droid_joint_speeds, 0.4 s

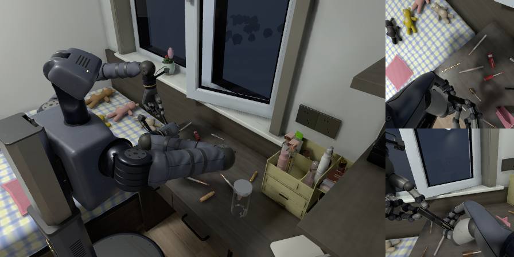R joints 73 24 -101 133 -5 -100 146, 467 28 167, 55 57 -61, 83 -48 29, 12, tips 14 32 124, 24 58 126, 6 59 125, -10 43 56, -22 42 51. L joints 96 40 -83 105 101 -94 146, 479 90 224, -13 -68 -72, -12 -71 69, 11, tips 15 -31 124, 24 -55 126, 7 -58 125, -10 -40 60, -21 -40 54. Torso joints 605. Base. Camera -239 -703 880, 63 52 -57, 64 -77 0

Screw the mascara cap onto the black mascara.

[0.09, 0.22, 0.10, 0.04, 0.33, 0.46, -0.05, 1.00, 0.000, 0.000, 0.000, 0.000, 0.000, 0.000, 0.000, 0.000, 0.000, 0.000, 0.000, 0.000, 0.000, 0.000, 0.000, -0.06, 0.17, 0.05, 0.29, -0.33, 0.26, -0.41, 1.00, 0.000, 0.000, 0.000, 0.000, 0.000, 0.000, 0.000, 0.000, 0.000, 0.000, -0.003, -0.003, -0.001, -0.004, -0.005, 0.001, 0.000, 0.000, 0.000]
